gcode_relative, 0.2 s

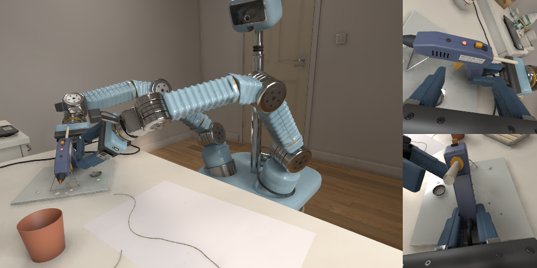R 707 -148 782, 39 73 -56, 88 -47 0, 25. L 694 -68 824, 48 -75 -46, -47 -66 59, 78. Camera 912 575 1033, -68 -68 -28, -70 72 -4

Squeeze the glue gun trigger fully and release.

T1 G91 G1 X0.0 Y0.0 Z0.0 A0.0 B0.0 C0.0 S0.3
